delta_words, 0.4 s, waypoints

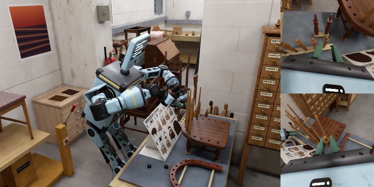R 222 589 1200, 79 58 22, 26 0 -96, 16. L 392 830 1630, 52 65 -55, -72 -1 -69, 30. Base. Camera 1755, -1 39 92, 100 2 0

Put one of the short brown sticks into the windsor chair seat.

R right 79 down 45 near 32 cw 1 close 16 L right 9 down 27 near 5 tipaway 0 B500500500
